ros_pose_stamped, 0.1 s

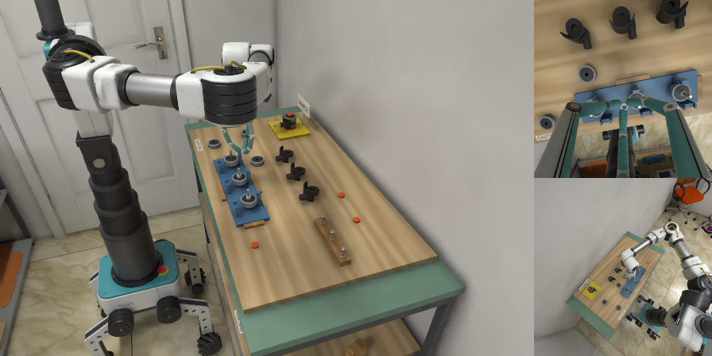R 429 -105 143, 0 0 -100, -66 -75 0, 10, tips 0 -9 199, 11 7 199, -10 6 199. Base. Camera 211 -1129 782, 22 78 -59, 96 -30 -3
pose: {position: {x: 0.4293, y: -0.1048, z: 0.1427}, orientation: {x: -0.935, y: 0.355, z: 0.000, w: 0.001}}
gripper: {position: 0.0095}
thumb: {thumb_x: 0.0000, thumb_y: -0.0091, thumb_z: 0.1986}
index: {index_x: 0.0110, index_y: 0.0065, index_z: 0.1991}
middle: {middle_x: -0.0099, middle_y: 0.0060, middle_z: 0.1991}
base: {forward: 0.0000, left: 0.0000, turn_left: 0.000}

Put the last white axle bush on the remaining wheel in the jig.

pose: {position: {x: 0.4112, y: -0.0492, z: 0.1356}, orientation: {x: -0.928, y: 0.372, z: 0.001, w: 0.002}}
gripper: {position: 0.0000}
thumb: {thumb_x: 0.0000, thumb_y: -0.0038, thumb_z: 0.1966}
index: {index_x: 0.0024, index_y: 0.0029, index_z: 0.1965}
middle: {middle_x: -0.0015, middle_y: 0.0018, middle_z: 0.1962}
base: {forward: 0.0000, left: -0.0001, turn_left: 0.000}
